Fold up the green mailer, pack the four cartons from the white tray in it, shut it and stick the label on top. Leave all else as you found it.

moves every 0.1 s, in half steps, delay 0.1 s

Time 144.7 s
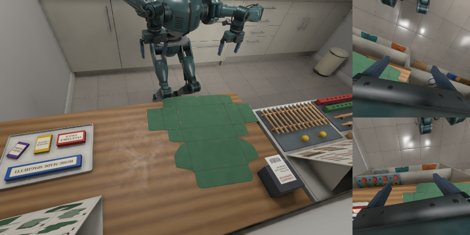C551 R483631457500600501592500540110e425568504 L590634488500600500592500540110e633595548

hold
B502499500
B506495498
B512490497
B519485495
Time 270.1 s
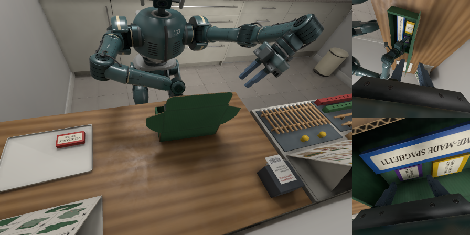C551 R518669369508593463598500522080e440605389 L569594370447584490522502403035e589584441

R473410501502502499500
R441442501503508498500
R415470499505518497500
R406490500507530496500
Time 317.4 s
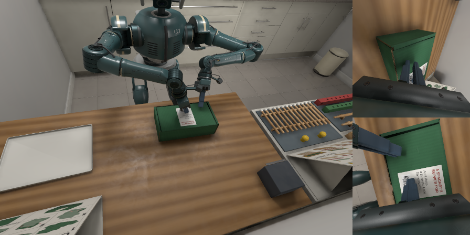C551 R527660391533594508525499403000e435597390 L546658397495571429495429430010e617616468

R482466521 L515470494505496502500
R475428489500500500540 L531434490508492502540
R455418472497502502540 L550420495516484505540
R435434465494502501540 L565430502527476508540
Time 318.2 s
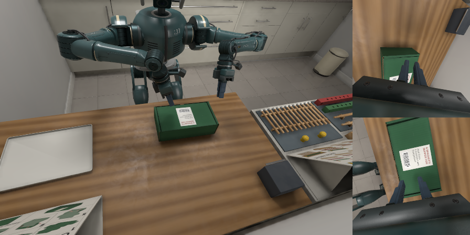C551 R503641383532595501523493403043e411590397 L571637398504589455523455414023e620605476

R406480463492502502500e425504530 L594470516533472509538
R406480463492502502500 L587472516530474508500
R408480462490502503500 L555484508520482503500
R406480463491504505500 L520496503
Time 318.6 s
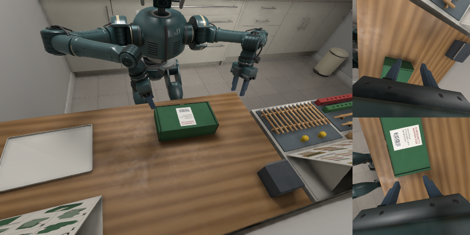C551 R483637376531595495522487403060e395591404 L588632400505597475540475412059e620602477

R407480465493504504500
R413480466492502502500 L500502500500500500500
R446488477
R482498492
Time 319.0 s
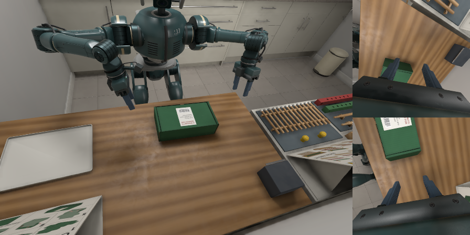C551 R466633369530595490521483404060e385594411 L588632400506597475541475412061e620602477

L500500500
hold
hold
hold
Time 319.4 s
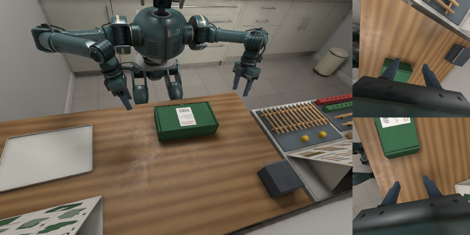C551 R466633369529595490521483404060e385594411 L588632400506597475541475412061e620602477

hold
hold
R501500502
hold
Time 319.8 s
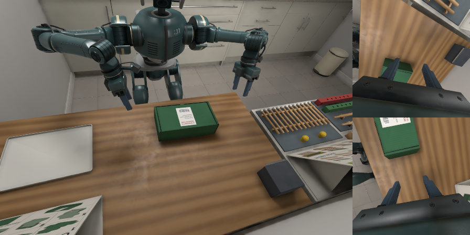C551 R466633369529595490521483404060e385594411 L588632400506597475541475412061e620602477

hold
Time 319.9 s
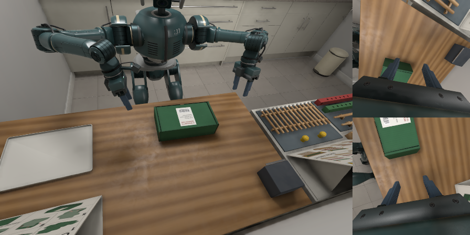C551 R466633369529595490521483404060e385594411 L588632400506597475541475412061e620602477

hold
hold
hold
hold
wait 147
done
